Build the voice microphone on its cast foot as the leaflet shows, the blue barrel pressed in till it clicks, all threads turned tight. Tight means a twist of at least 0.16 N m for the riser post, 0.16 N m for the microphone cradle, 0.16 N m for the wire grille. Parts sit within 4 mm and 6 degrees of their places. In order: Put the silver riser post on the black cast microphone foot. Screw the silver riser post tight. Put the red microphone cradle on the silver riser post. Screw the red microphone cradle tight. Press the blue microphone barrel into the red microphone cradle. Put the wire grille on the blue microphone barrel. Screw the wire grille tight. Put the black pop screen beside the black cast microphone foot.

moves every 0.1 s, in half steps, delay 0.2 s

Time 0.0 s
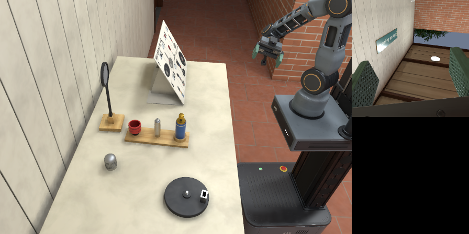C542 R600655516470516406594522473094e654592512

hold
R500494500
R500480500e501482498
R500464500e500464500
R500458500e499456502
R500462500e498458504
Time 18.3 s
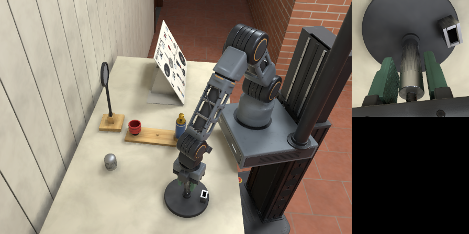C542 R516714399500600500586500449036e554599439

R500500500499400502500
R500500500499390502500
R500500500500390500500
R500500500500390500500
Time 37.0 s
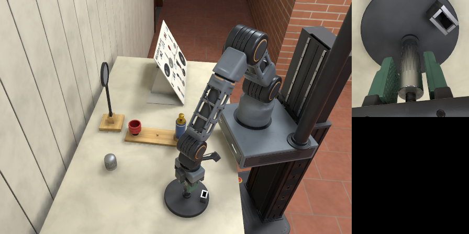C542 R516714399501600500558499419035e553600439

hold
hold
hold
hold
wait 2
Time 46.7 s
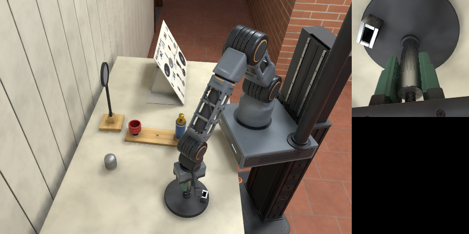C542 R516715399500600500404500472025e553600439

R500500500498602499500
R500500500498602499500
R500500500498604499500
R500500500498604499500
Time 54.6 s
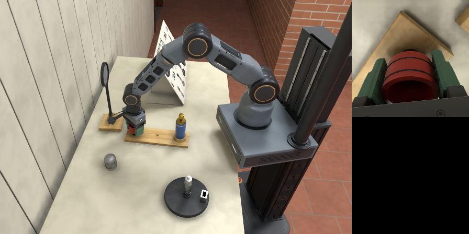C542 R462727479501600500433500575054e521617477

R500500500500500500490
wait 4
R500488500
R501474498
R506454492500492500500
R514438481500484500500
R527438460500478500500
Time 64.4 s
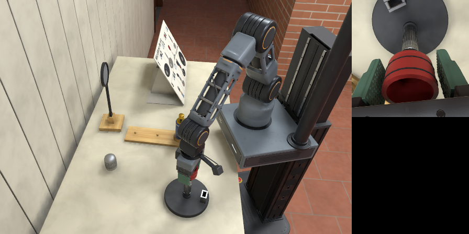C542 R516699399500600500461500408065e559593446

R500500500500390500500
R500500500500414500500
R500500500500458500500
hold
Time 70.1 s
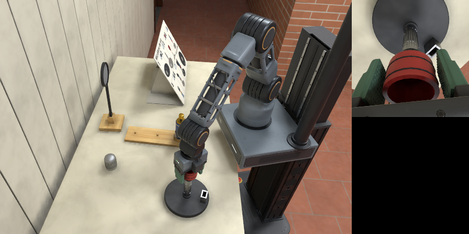C542 R516699399500600500579500561065e559593445

R500500500500390500500
R500500500500390500500
R500500500500390500500
R500500500500390500500
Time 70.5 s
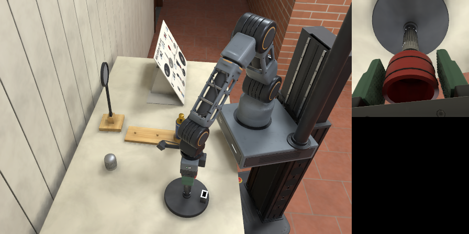C542 R516699399500600501508499600065e559593445

R500500500500390500500
R500500500499390502500
R500500500499390502500
R499498502500390500500
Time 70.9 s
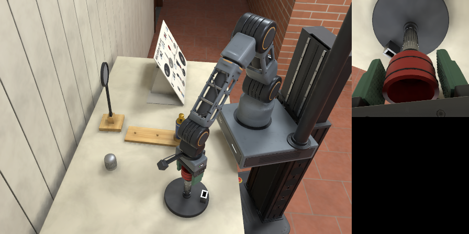C542 R516699399500600501431500573065e559593445

R499498502502390501500
R500500500502388501500
R501500498500388500500
R500500500500390500500
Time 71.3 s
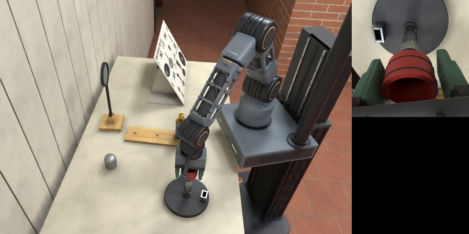C542 R516699399500600500400500498065e560593446

R499500502500390500500
R500500500500390500500
R500500500500390500500
R500500500500390500500
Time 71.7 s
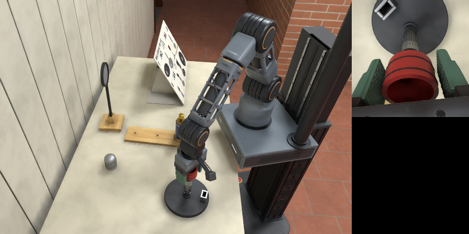C542 R516699399500600500435500424065e559593446

R500500500499390502500
R500500500499390502500
R500500500500396500500
R500500500500436500500
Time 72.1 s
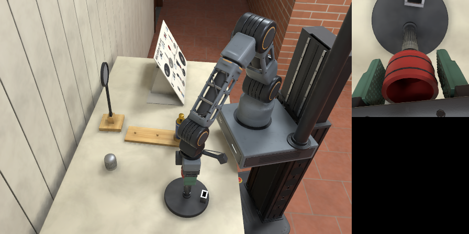C542 R516699399500600500512500401065e559593445

R500500500500478500500
hold
R500500500500500500460
R500500500500500500460
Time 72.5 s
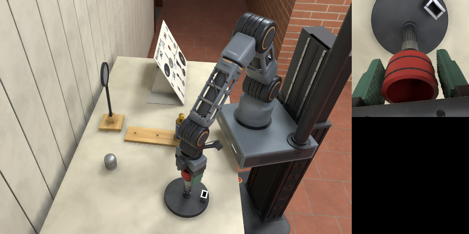C542 R516699399500600500558500419065e559593445

R500500500500500500460
hold
R500500500500502500460
R500500500500502500490
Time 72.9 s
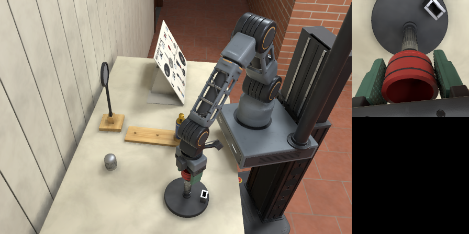C542 R516699399500600500558500419054e559593445

R500500500500508500490
R500500500500546500490
R500500500500588500500
R500500500500606500500
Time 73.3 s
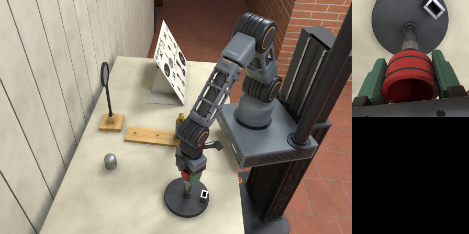C542 R516699399500600500552500415054e559593445

R500500500500610500500
R500500500500610500500
R500500500500610500500
R500500500498610499500
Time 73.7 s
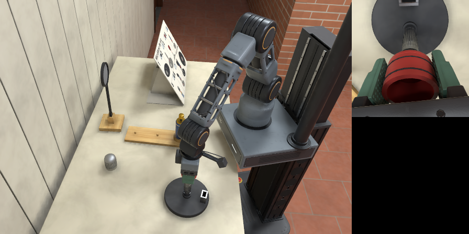C542 R516699399500600500476500403054e559593445

R500500500498610499500
R500500500500610500500
R500500500498610499500
R500500500498612499500
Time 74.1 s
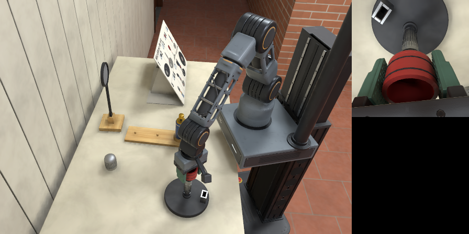C542 R516699399500600501412500453054e559593445

R500500500498612499500
R500500500498610499500
R500500500498610499500
R500500500498610499500
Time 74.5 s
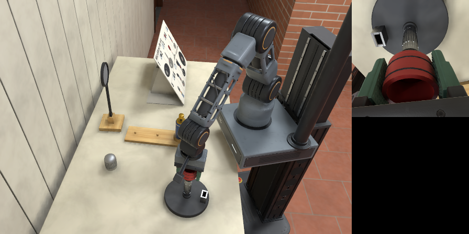C542 R516699399500600501406499534054e559593445

R500500500498612499500
R500500500498612499500
R500500500500610500500
R500500500499610502500
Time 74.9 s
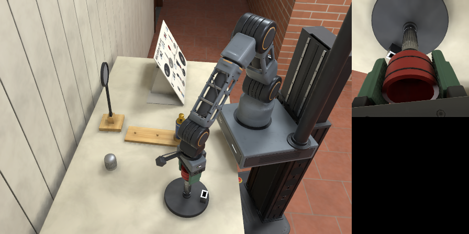C542 R516699399500600501462499593054e559593445

R500500500497610500500
R498500499498610499500
R500500500500610500500
R500500500499610502500
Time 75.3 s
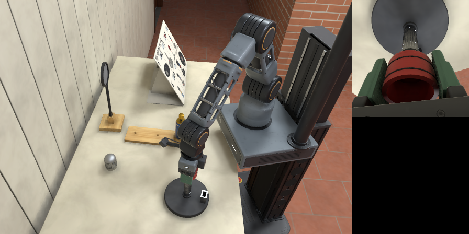C542 R516700399500600501543499590054e559593445

R500500500499610502500
R500500500500610500500
R500500500500610500500
R500500500500610500500
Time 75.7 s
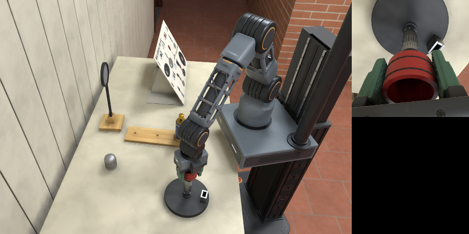C542 R516700399500600501596499529054e559593445

R500500500500604500500
R500500500500566500500
hold
hold
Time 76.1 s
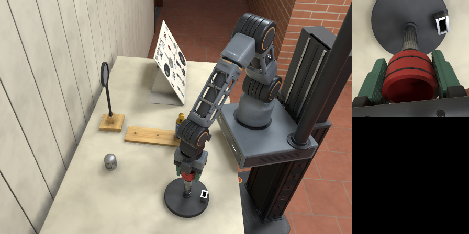C542 R516700399500600500589500454054e559593445

hold
R500500500500500500511
hold
hold
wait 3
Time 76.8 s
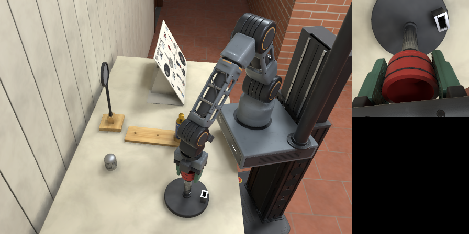C542 R516700399500600500587500450054e559593445

R500500500500476500500
R500500500500430500500
R500500500499400502500
R500498500499390502500
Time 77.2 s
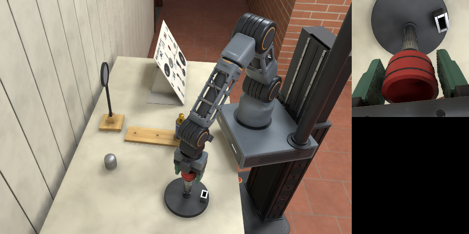C542 R516700399500600500590500456065e559593445

R499498502500390500500
R499500502500390500500
R500500500500390500500
R500500500502390501500
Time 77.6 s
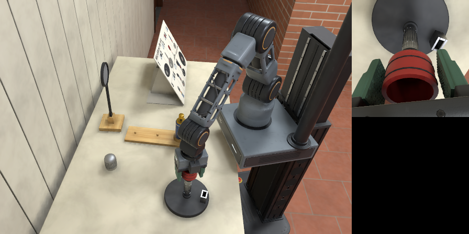C542 R516699399500600500594500534065e559593445

R500500500500390500500
R500500500500390500500
R500500500500390500500
R500500500500390500500
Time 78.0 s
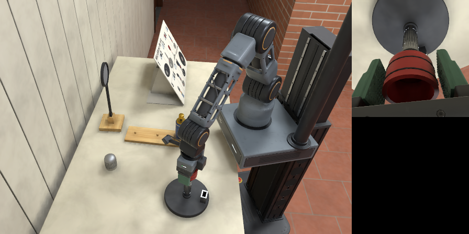C542 R516700399500600500539500592065e559593445

R500500500500390500500
R500500500500390500500
R500500500500390500500
R500500500500390500500
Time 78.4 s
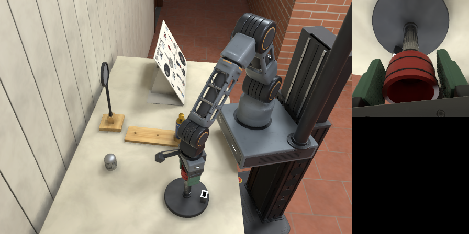C542 R516700399500600500458500591065e559593445

R500500500499390502500
R500500500499390502500
R500500500502390501500
R499500502502390501500
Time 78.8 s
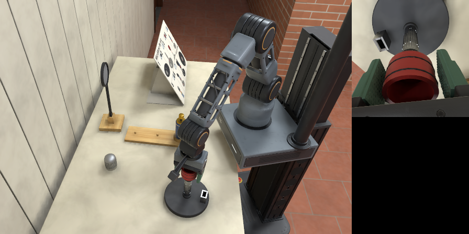C542 R516700399500600500404500529065e559593445

R500500500500388500500
R500498500500390500500
R500498500500390500500
R500500500500390500500
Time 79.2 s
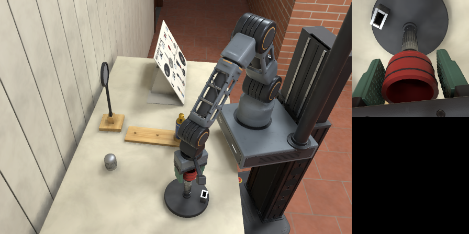C542 R516700399500600500414500448065e559593445

R500500500500390500500
R500500500500390500500
R500500500499390502500
R499500502499390502500
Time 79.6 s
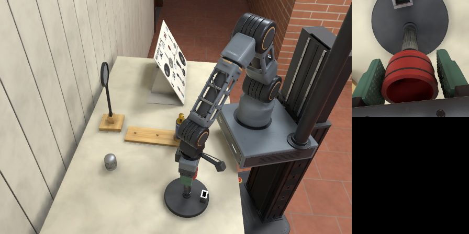C542 R516700399500600500480500402065e559593445

R499500502500414500500
R500500500500458500500
hold
hold
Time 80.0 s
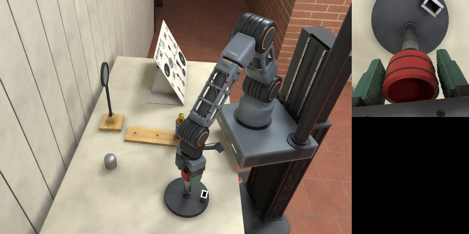C542 R516700399500600500554500416065e559593445

R500500500500502500460
R500500500500500500460
R500500500500500500460
hold
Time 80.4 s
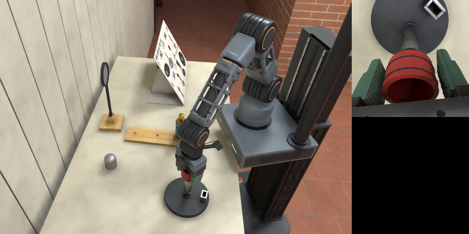C542 R516700399500600500557500418065e559593445

R500500500500500500460
R500500500500500500490
R500500500500526500490
R500500500500570500490
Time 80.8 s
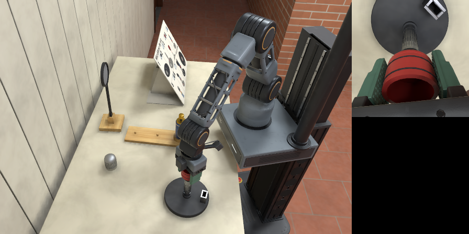C542 R516700399500600500557500418054e559593445

R500500500500600500500
R500500500500608500500
R500500500500610500500
R500500500498610499500
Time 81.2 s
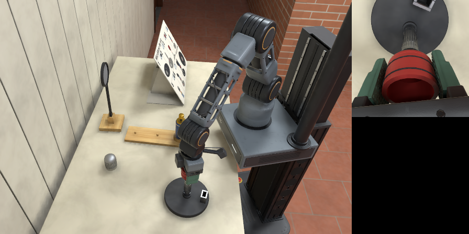C542 R516700399500600500516500401054e559593445

R500500500498610499500
R500500500498610499500
R500500500498612499500
R501500498498612499500
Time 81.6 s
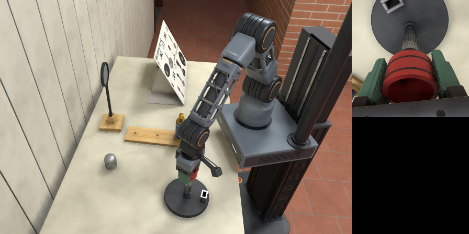C542 R516700399499600500438500421054e559593445

R501500498498610499500
R501500498498610499500
R500500500498610499500
R498500499498610499500
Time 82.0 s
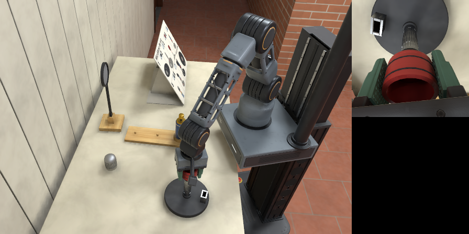C542 R516700399499600501400499494054e559593445

R498500499498610499500
R498500499497610500500
R498500499497610500500
R498500499497612500500
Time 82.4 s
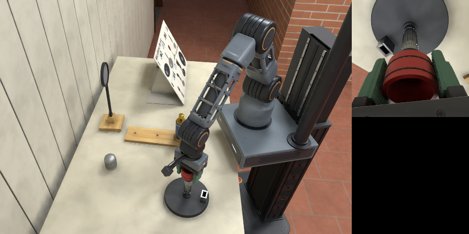C542 R516700399500600501428499570054e559594445

R498500499499610502500
R498500499499610502500
R498500499499610502500
R498500499499610502500
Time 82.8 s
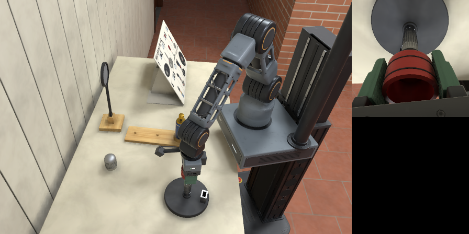C542 R516700399500600501503499600054e559594445

R498500499499610502500
R499500502499610502500
R499500502499612502500
R499500502500612500500
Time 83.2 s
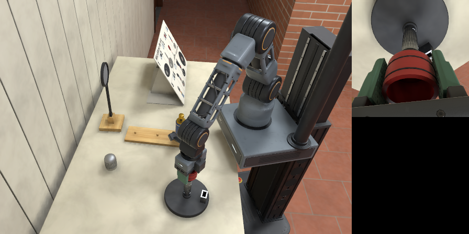C542 R516700399501600501576499565054e559594445

R499500502500610500500
R500500500500610500500
R500500500500586500500
R500500500500542500500
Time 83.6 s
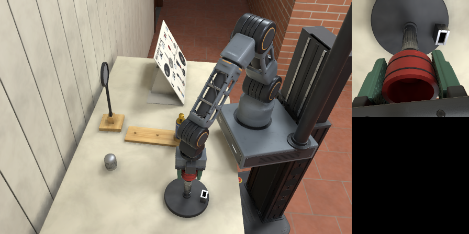C542 R516700399501600500599499486054e559594445

hold
hold
R500500500500500500511
hold
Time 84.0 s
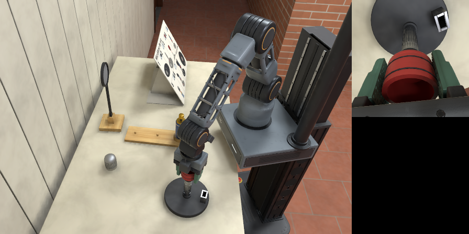C542 R516700399500600500586500449054e559594445

hold
hold
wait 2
R499500502500492500500
R499500502500456500500
